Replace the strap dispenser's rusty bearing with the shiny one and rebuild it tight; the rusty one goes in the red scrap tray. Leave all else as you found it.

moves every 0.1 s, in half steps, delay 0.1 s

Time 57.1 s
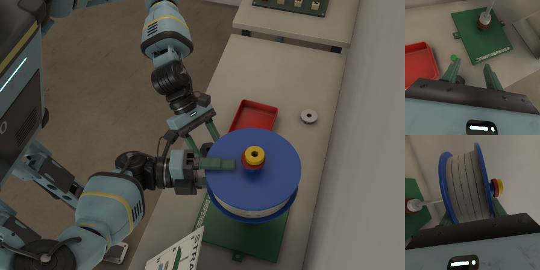C554 R502700368600498493498400502062e422670306 L488734405543571444421500439054e450673508

hold
hold
hold
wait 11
R496482500
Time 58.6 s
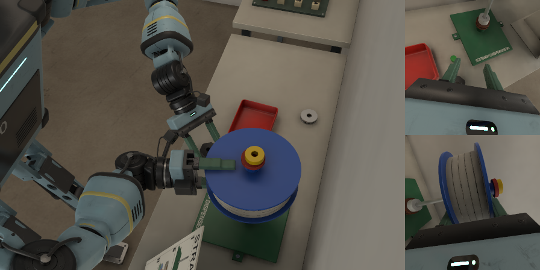C554 R502700368600498493498400502062e422670306 L488735405543571443420500440054e449674509

R496464500
R496436500e508450498
R498418500e512422499
R496408496500502494500e508406500
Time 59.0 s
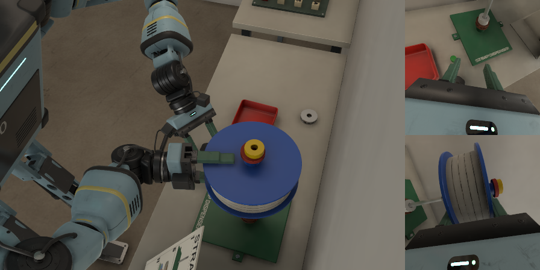C554 R502688368600498493498400502062e423660305 L488734405543570443420500440054e449673509

R491414486e500416492 L500502498
R480420467500504494500e489418480 L507498488
R470440445500508494500e481436467 L515498473
R459458432500512494500 L530492447
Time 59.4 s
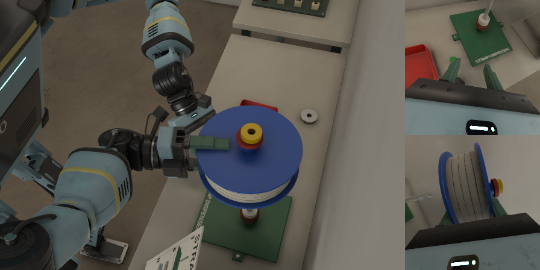C554 R498673362599498489498400502062e421643300 L490734402543570443420500440054e451674506

R455476424502512496500 L543494428e545504432
R452484420502512496500 L550492416
R452484418500512496500 L550492416
R450486422500512496500 L548490418
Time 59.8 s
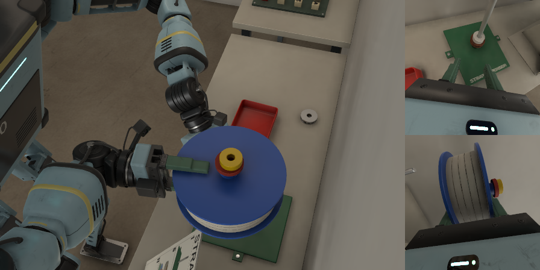C554 R487670345598499480499400501062e413639288 L500733385542571443420500440054e461675489

R453486426500512494500 L545490422
R463488444500510494500 L533494440
R478490463500508496500 L522496463
R489494484 L511498485
